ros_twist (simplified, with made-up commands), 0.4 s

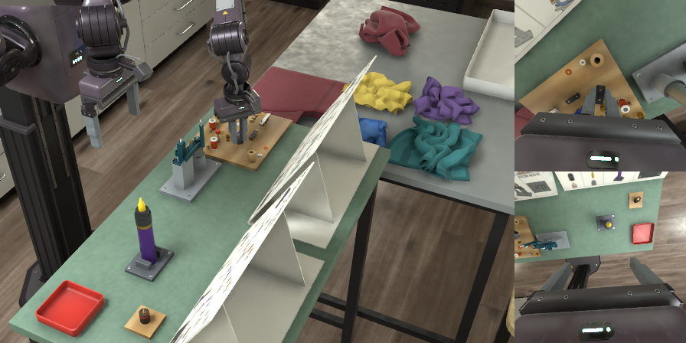R 442 -289 328, 0 0 -100, 0 -100 0, 110. L 492 114 50, 0 1 -100, -61 -79 -1, 15. Base. Camera 1134 -1083 1047, -34 69 -63, 90 44 0

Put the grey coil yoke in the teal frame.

right_twist: {linear: {x: -0.001, y: 0.000, z: 0.000}, angular: {x: 0.00, y: 0.00, z: 0.00}}
right_gripper: {position: 0.110}
left_twist: {linear: {x: -0.018, y: -0.051, z: 0.198}, angular: {x: -0.01, y: -0.01, z: -0.71}}
left_gripper: {position: 0.008}
cmd_vel: {linear: {x: 0.000, y: 0.000}, angular: {z: 0.000}}
